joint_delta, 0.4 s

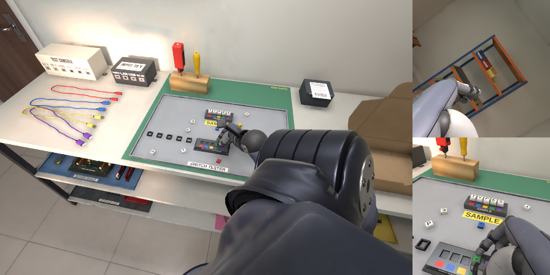R joints -33 13 34 128 16 -57 62, 347 -458 892, 48 21 -85, 40 -92 0, 1, tips 15 36 124, 16 59 126, 7 44 68, -10 41 60, -21 40 55. L joints 45 22 -9 129 -15 -83 116, 580 297 1396, 96 -24 13, -24 -97 -3, 96, tips 15 12 123, 21 -106 124, 4 -106 125, -13 -107 122, -28 -104 102. Torso joints 773. Base. Head -52 50. Camera 97 -60 1480, 39 -50 -77, -79 -61 0

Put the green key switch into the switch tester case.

R501491480506442490557499t500504499i500496499m500500500r500500500l500500500 L500500499500499500500500 B500500500
